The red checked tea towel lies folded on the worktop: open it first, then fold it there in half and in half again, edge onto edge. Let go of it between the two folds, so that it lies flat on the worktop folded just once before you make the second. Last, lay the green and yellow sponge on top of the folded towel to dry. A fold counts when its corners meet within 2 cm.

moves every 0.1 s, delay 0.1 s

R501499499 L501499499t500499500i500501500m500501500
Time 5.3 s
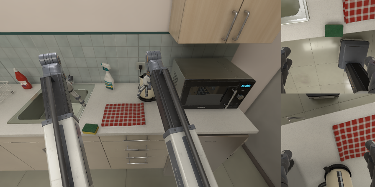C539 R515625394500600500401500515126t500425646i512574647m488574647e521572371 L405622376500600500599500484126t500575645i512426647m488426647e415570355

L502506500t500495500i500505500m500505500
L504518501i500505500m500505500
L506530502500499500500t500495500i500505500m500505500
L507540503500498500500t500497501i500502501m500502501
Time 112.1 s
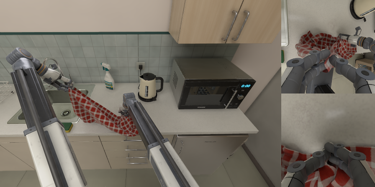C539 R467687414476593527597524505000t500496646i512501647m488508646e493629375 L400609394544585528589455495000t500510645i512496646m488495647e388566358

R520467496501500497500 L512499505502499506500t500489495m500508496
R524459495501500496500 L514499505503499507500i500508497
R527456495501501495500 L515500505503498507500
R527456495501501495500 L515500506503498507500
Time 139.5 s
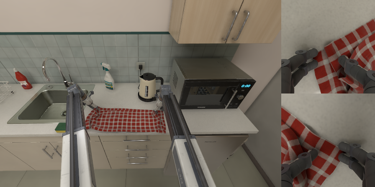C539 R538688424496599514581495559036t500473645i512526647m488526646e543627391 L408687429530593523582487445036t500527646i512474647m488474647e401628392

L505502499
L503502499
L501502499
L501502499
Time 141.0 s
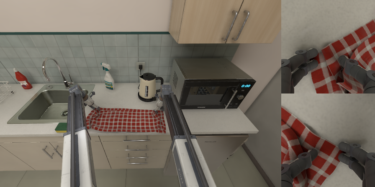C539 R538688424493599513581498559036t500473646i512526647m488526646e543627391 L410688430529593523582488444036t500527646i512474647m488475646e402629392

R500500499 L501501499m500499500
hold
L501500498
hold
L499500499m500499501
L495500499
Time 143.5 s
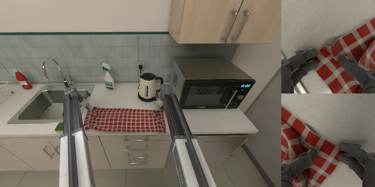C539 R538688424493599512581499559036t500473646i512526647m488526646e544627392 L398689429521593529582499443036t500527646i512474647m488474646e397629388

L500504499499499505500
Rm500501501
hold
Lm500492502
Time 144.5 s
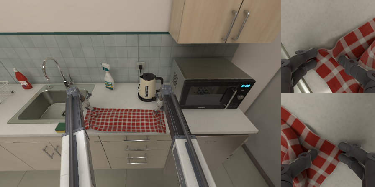C539 R538688425494599513581497559036t500473646i512526647m488525647e543627392 L398689428514595529583505444037t500527646i512474647m488472647e401629388

Rt500513496i500490497m500489497 Lm500495501
R500500500i500492498m500492498 Lm500495501
R500500500t500492503i500505502m500506502 Lm500496501
R500500500t500492504i500504503m500505503
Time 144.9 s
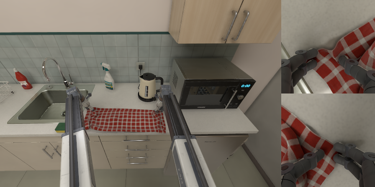C539 R538689424495599513581497559013t500486642i512516644m488515644e543627392 L398689428513595529583505444037t500527646i512474647m488472647e401629388

Rm500506503
R500502500t500499500m500503501
Rt500506499i500495499m500497500 Lm500497501
R499501499t500511497i500491497m500493499
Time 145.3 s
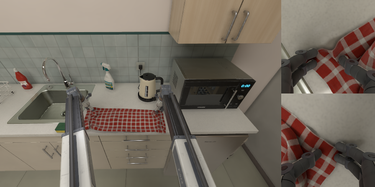C539 R538689425495599513581497559022t500480645i512520647m488518645e543627392 L398690429514595529583505444037t500527646i512474647m488472647e401629388

Rt500512496i500490497m500492498
Rt500509496i500492497m500492498 Lm500498501
R500501500t500506498i500494499m500494499
Rt500502500i500497500m500497500
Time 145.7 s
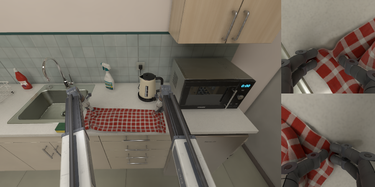C539 R538689424495599513581497559001t500492641i512510644m488510643e542628392 L398690428514595529583505444037t500527646i512474647m488473647e401629388

Rt500499502i500500501m500500501 Lm500498502
Ri500500501 Lm500499502
Ri500501501m500501502
R500501499t500498501i500501501m500502502 Lm500499501
Rt500498502i500502501m500503502
Rt500501500i500499500m500501501
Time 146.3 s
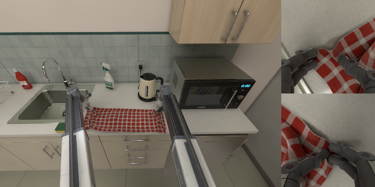C539 R538689424495599513581497559000t500491643i512510645m488508644e543628392 L398689429513595529583505444037t500527646i512474647m488473647e401629388

Rt500506498i500495498m500497500 Lm500499501
Rt500508496i500493497m500495499
R499501499t500507497
hold
Lm500500501
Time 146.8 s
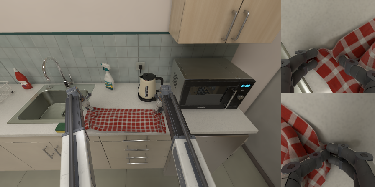C539 R538689424495599513581497559000t500495642i512505643m488506643e543628392 L398689429513595529583505444037t500527646i512474647m488473647e401629388

Ri500498500m500496499
Rt500505498
Rm500495499 Lm500500501
Ri500498499 Lm500501500
Rt500506498i500497499 Lt500499500
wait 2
Rt500506497m500494498
R500501499
R500499499
R499496499
R498492499
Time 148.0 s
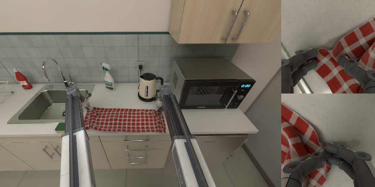C539 R538689424495599513581497559000t500496642i512503643m488506644e542627391 L398690429514595529583505444036t500527646i512474647m488473646e401629388

R497487498t500502499i500500501m500497499
R497485498t500499501i500502502m500499501
R498487498i500502501
R498489499i500501500 Lt500500499m500502501
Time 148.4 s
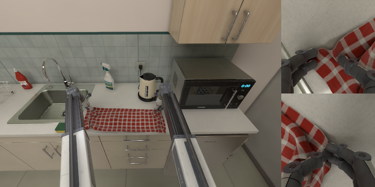C539 R537684424495599513581497559000t500495643i512505645m488506645e542624391 L398690428514595529583505444036t500527646i512474647m488473646e401629388

R498491499t500501500m500498500
R499494499t500502499i500499500m500498499
Rt500504499i500498500m500497499
Rt500505498i500497499m500496498 Lt500500501
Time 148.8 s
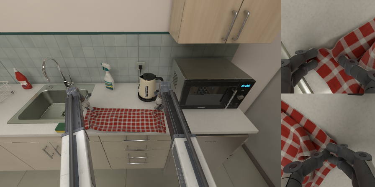C539 R536681423495599513581497559000t500496643i512505645m488505645e541621391 L398690429513595529583505444036t500527645i512474647m488474647e401629388

Rt500506497i500496498m500495498
Rt500507497i500494498m500494498
Rt500507497i500494498 L500499499500500500500
Rm500494498
Rt500507497 Lm500501500
Rm500493497
Ri500494497
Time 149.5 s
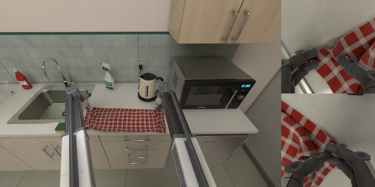C539 R536681423495599513581497559000t500497643i512504645m488504645e541621390 L398689428513595529583506444036t500527646i512474647m488475647e401629388

R500498499500501500500t500506497i500495498m500494498 L501499499t500505499i500496500m500495499
R500498499500504500500t500496500i500505500m500504500 L501497499t500510499i500492500m500490499
R501499498501507499500t500480502i500518502m500520502 L501495499m500489499
R501499497501510499500t500474502i500524502m500527501 L500492499t500504500m500494500
R501499497501512499500t500473502i500525502m500524501 L500490499500499500500m500499500
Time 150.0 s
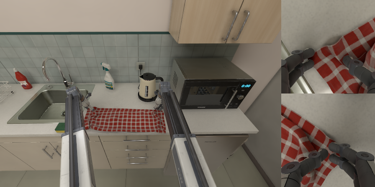C539 R536681423497599514585496553010t500486645i512513646m488514647e541621390 L398689428513595529583505444052t500536645i512467647m488466646e401628388

R501499498501514499500i500516500m500515500 L501490499499497500500
R502499499501514499500t500492500 L502491500499494501500
R501499499501513500500 L502493500498490501500
R501499500500511500500i500502500 L502494499497487501500
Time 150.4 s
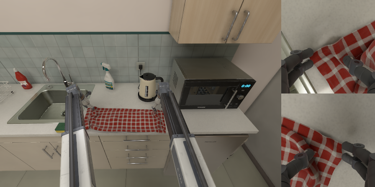C539 R537682423500599515593494535050t500465646i512533647m488533647e539621389 L398685429511595528586505449052t500535645i512466647m488466646e402625388

R501500500500510500500 L502495499497487501500
R501500500500509500500 L502496499497487501500
R501499500500508501500 L502496499496487501500
R501499501500508501500 L502496499496486501500
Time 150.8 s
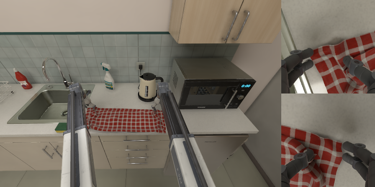C539 R537682423502599515598495521051t500465646i512534647m488533647e538622389 L399684429505597525594504466052t500535645i512466647m488466646e405623390

R501499501500508501500 L502497500497486501500
R501499500500507500500 L502497500497487501500
R501499500500506500500 L502497499497489501500
R501499500500505500500 L502497499498491501500
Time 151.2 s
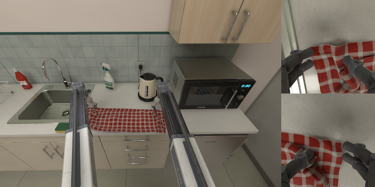C539 R537682424503599514599495511051t500465646i512534647m488533647e538622390 L399684429499598520599504485052t500535645i512466647m488466646e409622392

R501499500500504501500 L502497499498493500500
R501499499500503501500 L501497499499495500500
R501499499
R500499499 L500499499500499500500
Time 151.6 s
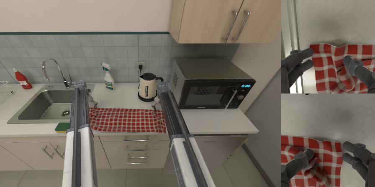C539 R538682424503599514600496505051t500465646i512534647m488533647e538622391 L400683429497598518600504494052t500535645i512466647m488466646e411621394

hold
hold
R500503500501502500500 L500502500
R500506500501504499500 L500507500500499501500t500496500i500503500m500503500
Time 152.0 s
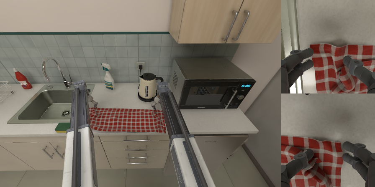C539 R538683424503599514600496505051t500465646i512534647m488533647e538622391 L399683429497598518600504495052t500535645i512466647m488466646e411622394

R500509501501505499500 L499510500500498501500t500498500i500501500m500502500
R500509501502505500500 L499510500t500496500i500503500m500503500
R500507501502504500500 L499508499500499500500t500500501i500501500m500500501
R500505500501503500500 L499505499500499500500t500501500i500500501
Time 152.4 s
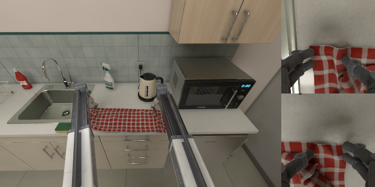C539 R537687425505599516600496498051t500465646i512534647m488533647e537625391 L399688429496598518600505496047t500532645i512468647m488468646e411625395

L500502499i500499500m500499500
hold
hold
hold
hold
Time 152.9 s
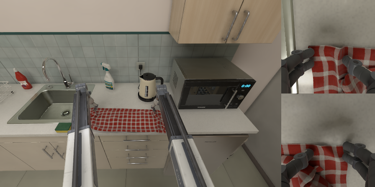C539 R537688425505599516600496496051t500465646i512534647m488533647e537627391 L399689429496598517600505497049t500534645i512467647m488467647e411627395

R500499499 L500499500
R501500500 L500500500
R501501500 L500501499
R501501499 L500501499
R500502499
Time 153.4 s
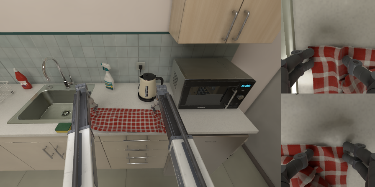C539 R537688426505599516600496496052t500465646i512534647m488533647e537627391 L399690429496598518600505497049t500534645i512467647m488467647e410627395

L500501499t500500501
R501501499
Rt500499500
hold
hold
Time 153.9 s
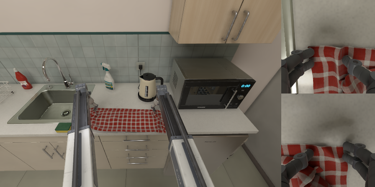C539 R537688426504599516600496496052t500465645i512534647m488533647e537627391 L399690430496598518600504497049t500534646i512467647m488467646e410627395

hold
R500501499500500501500m500501500 L500502500500500500500
Rt500502500i500498500m500498500 L501501499500500499500t500497500i500502500m500502500
R499501499t500507499i500494499m500494499 L502501499t500492498i500506499m500506499
R497501499t500512498i500490498m500490498 L503501499t500487497i500510498m500510498
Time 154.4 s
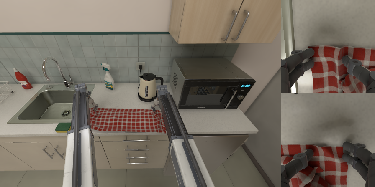C539 R537688426503599516600497496051t500466645i512533647m488533647e538627391 L399690430498598518600503497047t500532646i512468647m488468646e409627395

R496501499t500513497i500490498m500488498 L504501500t500487497i500511498m500511498
R497501499t500512497i500491498m500489498 L504501499t500489498i500509499m500510499
R497500499t500509498i500492499m500491499 L504501499t500492498i500508499m500508499
R497500500t500507499i500493499m500492499 L504500499t500493499i500507499m500507500
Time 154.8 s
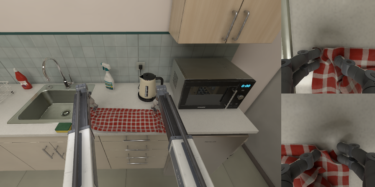C539 R536689426504599516600497496025t500480642i512522644m488522644e536628391 L400690429497598518600504497022t500518642i512480645m488479644e411628395

R497501500t500505500i500494500m500493500 L504501499t500494499i500506499m500506500
R497501499t500505500i500495500m500494500 L504501499t500495499i500505499m500505500
R497501499t500504500i500495500m500494500 L505501499t500495499i500505499m500505500
R497501499t500505499i500495499m500494499 L505501499m500505500
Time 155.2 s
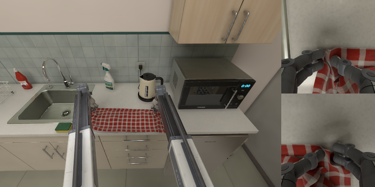C539 R535689426504599516600497496011t500487642i512515644m488515644e535628391 L401691430497598518600504497009t500512641i512486644m488486643e412628395

R496501500t500504499i500495499m500494499 L504501499t500496500i500504500
R496501499t500504499i500496499m500494500 L504502499t500497500i500504500m500504500
R497501499i500497500 L504502500t500497500i500504500
R497501499t500503500i500497500m500496500 L505502499t500496499i500504499m500504500
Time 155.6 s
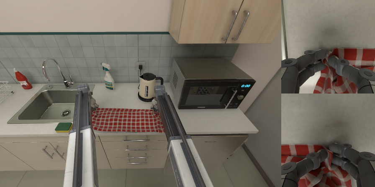C539 R534689426504599516600497496002t500491641i512510643m488510643e534628391 L402691429497598518600504497002t500509641i512490644m488489643e413628395

R496502500t500503500i500497500m500496500 L505502499m500504500
R496501500t500504500m500496500 L505502499t500496499i500504499m500505500
R496501500t500504499i500496499m500496500 L505502500
R496502500t500504499m500495500 L504502500t500496499m500505499
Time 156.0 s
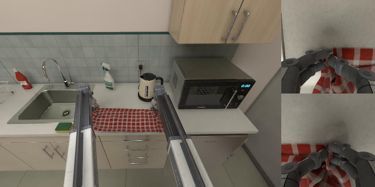C539 R533689426504599516600497496000t500493642i512509644m488509644e534628392 L404690430497598518600504497000t500508642i512491644m488490644e414628395

R496502499i500495499 Lt500495499i500504499m500506499
R496502499t500505499m500494499
Rt500505498 L501502499i500505499
Rt500506498i500494498 L501502499t500494498m500507498
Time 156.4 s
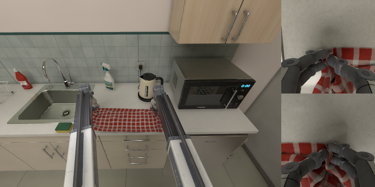C539 R532689426504599516600497496000t500493642i512508645m488508644e532628392 L404690430497598518600504497000t500507642i512491644m488490645e415628395

R499501500m500494499 Li500506498
hold
Rm500493498
Rt500506497
Lm500507498
hold
R499497499 L502497499
R499489498 L502489498
R500479497 L502479496t500494497i500506498m500507498
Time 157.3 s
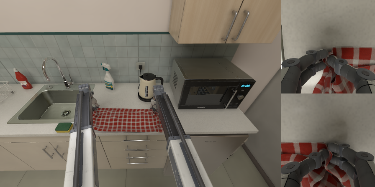C539 R531689426504599516600497496000t500493643i512508645m488507645e532627392 L404690429497598518600504497000t500507643i512492645m488491645e415627395

R501470495502499501500t500503499i500496499m500497499 L502470492501499499500t500497499i500503499m500504499
R502468493503499501500t500500501i500499500m500499500 L503467488502498499500t500500501i500500501m500501500
R503469492503498501500 L503467485503498499500
R503473493504497501500t500501500 L503470484503498498500i500501500m500502500
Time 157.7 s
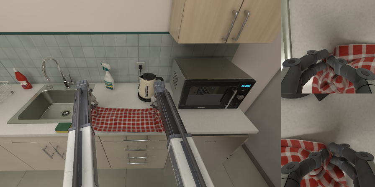C539 R531678424503598518600498497000t500492643i512508645m488507645e533619388 L405679427498598519600503499000t500507643i512492645m488491645e415618391

R503477493504498502500i500497500m500498500 L502474485503499498500t500498499i500502499
R502481494503498501500i500497499 L502479489502499499500t500498499m500503499
R501485496502498501500t500502499 L502485491501499499500
R501491497m500498499 L501490494501499499500
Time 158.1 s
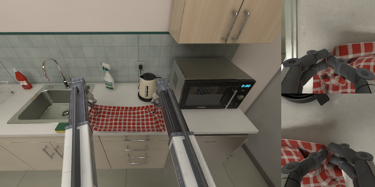C539 R532669422500597523600500500000t500492644i512508646m488507646e535611383 L406669421499597523600501501000t500507644i512492645m488491646e416610384

R501495498
hold
hold
hold
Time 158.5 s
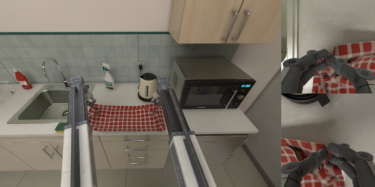C539 R532667422499597524600500501000t500492644i512508646m488507645e536609382 L406667420500597524600500502000t500507644i512492645m488492646e416608382

hold
hold
hold
hold
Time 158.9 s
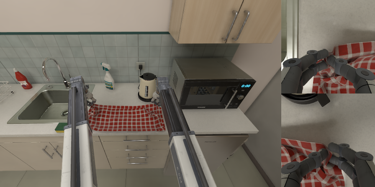C539 R532667422499597524600500501000t500492644i512508646m488507645e536609382 L406667420500597524600500502000t500507644i512492645m488492646e416608382

hold
hold
hold
hold
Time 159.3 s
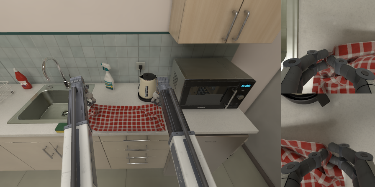C539 R532667422499597524600500501000t500492644i512508646m488507645e536609382 L406667420500597524600500502000t500507644i512492645m488492646e416608382

hold
R502486498501500500500t500503499i500497499m500498499 L501486497501500500500i500502499
R503473497502500500500 L502472496502500500500t500497499m500503499
R504460495503500500500 L502459495503500500500
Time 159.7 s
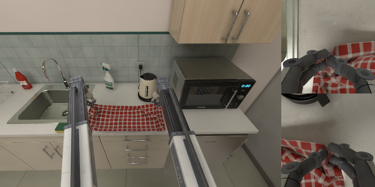C539 R533665422499597524600500501000t500492644i512508646m488506645e536608382 L407665420500597524600500502000t500507644i512493645m488492646e416607381

R504453495504500500500 L502452495503500500500
R505450497504500499500 L502449497504500500500
R505449499505500499500 L503449499505500500500
R505449502506500500500 L503449501506500500500
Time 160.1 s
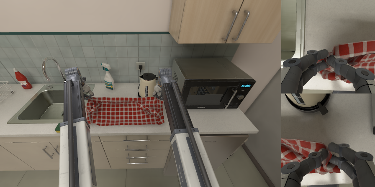C539 R534647420500596529600500501000t500492644i512508646m488506645e537594378 L407647419500596528600500502000t500507644i512492645m488492646e416592378

R504450504507500500500 L503449503507500501500
R504450506507500500500 L503450506508500501500
R504450507508500500500 L504450507508501500500
R504451509510500500500 L504450508509501500500
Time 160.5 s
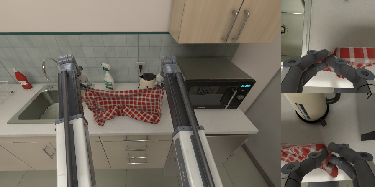C539 R536626423500593538600500501000t500492644i512508646m488506645e538577376 L408626421499593538600500502000t500507644i512492645m488492646e418577375

R504451510511500500500 L503451509510500500500
R503451511512500500500 L502451511510500500500
R502451512512500500500 L501451513511500500500
R501452513513500500500 L501452514511500500500
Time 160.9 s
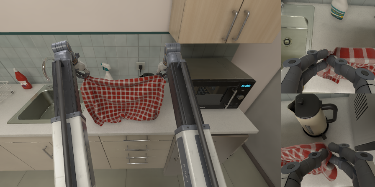C539 R537606428500586551600499501000t500492644i512508646m488506645e539563374 L409606426499587550600500501000t500507644i512492645m488492646e418562374

R500453514514500500500 L501453514512500500500
R500453515515500501500 L501453514512500500500
R500454515515500501500 L500453514512500500500
R501459512513500500500 L500458513511500500500
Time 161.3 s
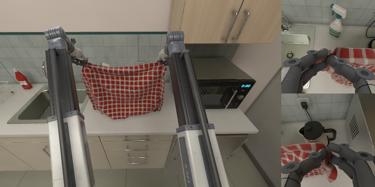C539 R537586434499574567600500501000t500492644i512508646m488506645e539552372 L409586433499578563600500501000t500507644i512492645m488492646e418550373

R501466510511500500500 L500465510509500500500
R500473508509500500500 L501473507507500500500
R501481505506500500500 L501480505505500500500
R500489502503500500500 L501489502503500500500
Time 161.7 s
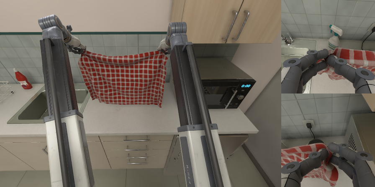C539 R537571440499563578600500501000t500492644i512508646m488506645e540546371 L409571438499569572600500501000t500507644i512492645m488492646e418541373

hold
R500498498501500500500
hold
hold
